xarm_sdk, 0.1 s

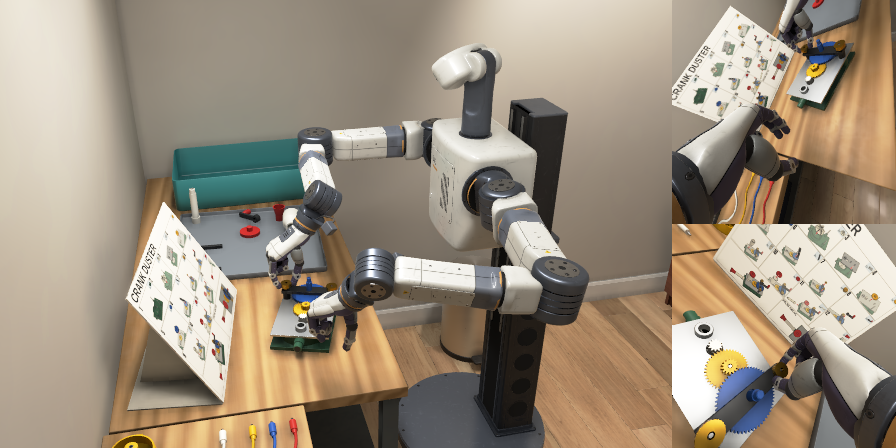R 549 104 85, 0 1 -100, 99 14 0, 10, tips 15 29 124, 15 64 125, 7 44 64, -9 41 58, -21 40 52. L 489 411 132, 0 0 -100, -64 77 0, 40, tips 15 -20 124, 23 -75 125, 6 -75 125, -10 -41 65, -22 -39 59. Base. Camera 677 1453 926, -16 -88 -45, -98 20 -2
right.set_servo_cartesian([549.4, 104.4, 85.5, 179.8, -0.5, 98.2])
right.set_gripper_position(86)
right.move_thumb(14.8, 29.2, 124.3)
right.move_index(15.0, 64.2, 125.2)
right.move_middle(6.9, 43.5, 64.2)
right.move_ring(-9.5, 40.7, 57.6)
right.move_little(-21.3, 40.4, 52.1)
left.set_servo_cartesian([488.8, 411.1, 132.0, -179.8, 0.1, -140.4])
left.set_gripper_position(355)
left.move_thumb(14.8, -19.6, 124.2)
left.move_index(23.4, -74.6, 125.1)
left.move_middle(6.2, -74.6, 125.4)
left.move_ring(-10.2, -40.7, 65.5)
left.move_little(-21.5, -38.7, 59.4)
base.move(0.0, 0.0, 0.0)

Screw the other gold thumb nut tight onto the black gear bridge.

right.set_servo_cartesian([549.4, 104.2, 85.5, 179.9, 0.2, 69.7])
right.set_gripper_position(0)
right.move_thumb(16.3, 42.6, 120.6)
right.move_index(17.5, 50.5, 121.5)
right.move_middle(6.9, 44.5, 62.6)
right.move_ring(-10.5, 41.6, 56.8)
right.move_little(-20.9, 40.4, 51.9)
left.set_servo_cartesian([488.8, 411.0, 132.0, -179.7, 0.1, -140.4])
left.set_gripper_position(356)
left.move_thumb(14.9, -19.4, 124.2)
left.move_index(23.4, -74.7, 125.1)
left.move_middle(6.1, -74.7, 125.4)
left.move_ring(-10.3, -40.7, 65.3)
left.move_little(-21.4, -38.9, 58.6)
